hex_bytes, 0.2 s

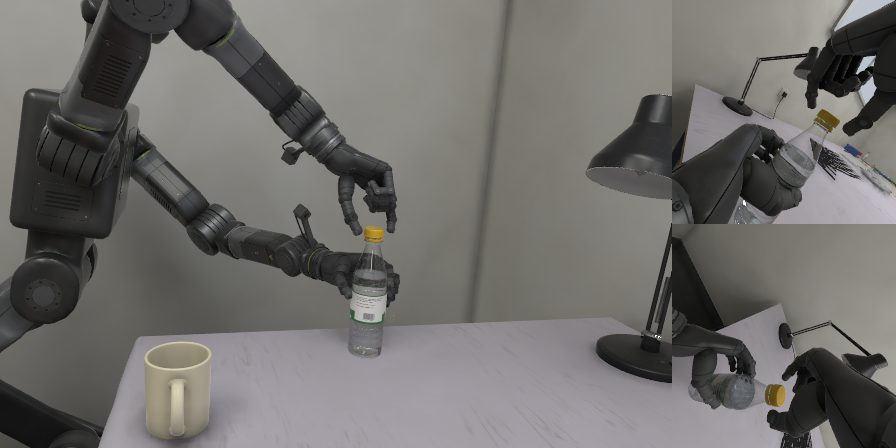R 74 187 895, 24 85 -48, 90 -1 44, 30, tips 15 16 125, 15 78 125, 7 43 74, -10 40 66, -22 39 59. L 74 296 896, 16 20 -97, -97 21 -12, 51, tips 15 -13 124, 22 -81 125, 4 -78 126, -12 -74 122, -27 -75 109. Camera 407, 1 21 98, 100 -6 0

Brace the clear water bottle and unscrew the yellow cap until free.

7E78077FC941A7AB07B148008008008008008008008008008008008008008008007FD7FE8058008008009F4800800800800800800800800800800800800800800800
